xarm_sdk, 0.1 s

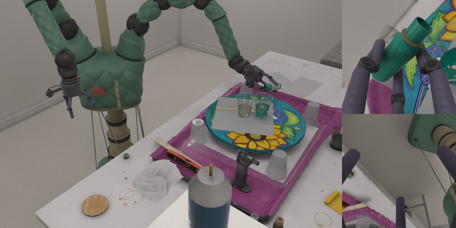R 440 -99 1044, 0 0 -100, -65 -76 0, 100. L 395 794 1068, 82 53 -21, 47 -84 -27, 43. Camera 1641 244 1804, -83 5 -56, 8 100 -3
right.set_servo_cartesian([439.8, -99.4, 1044.3, 180.0, 0.3, -40.3])
right.set_gripper_position(835)
left.set_servo_cartesian([395.3, 793.6, 1068.0, -127.8, -69.9, -21.2])
left.set_gripper_position(360)

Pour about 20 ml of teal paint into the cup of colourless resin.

right.set_servo_cartesian([439.6, -99.4, 1044.4, 180.0, 0.3, -40.3])
left.set_servo_cartesian([395.1, 795.3, 1073.8, -109.9, -59.3, -37.5])
left.set_gripper_position(313)
